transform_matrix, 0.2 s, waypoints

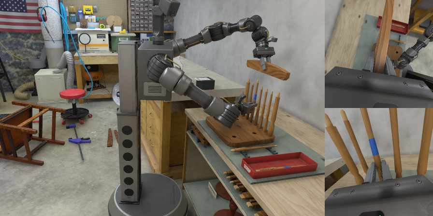R 653 61 165, 84 54 0, 54 -84 0, 17. L 671 6 408, 14 -54 -83, -97 -25 0, 24. Base. Camera 110 -1376 680, -2 93 -36, 100 3 2
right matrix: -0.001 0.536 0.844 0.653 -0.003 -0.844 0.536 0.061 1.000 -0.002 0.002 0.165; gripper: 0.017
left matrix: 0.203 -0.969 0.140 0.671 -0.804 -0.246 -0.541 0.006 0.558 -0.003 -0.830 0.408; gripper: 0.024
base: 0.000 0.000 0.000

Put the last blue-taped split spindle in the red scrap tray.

right matrix: 0.005 0.543 0.840 0.639 0.004 -0.840 0.543 0.051 1.000 0.001 -0.007 0.186; gripper: 0.000
left matrix: 0.201 -0.970 0.139 0.671 -0.805 -0.245 -0.540 0.007 0.558 -0.003 -0.830 0.409; gripper: 0.000
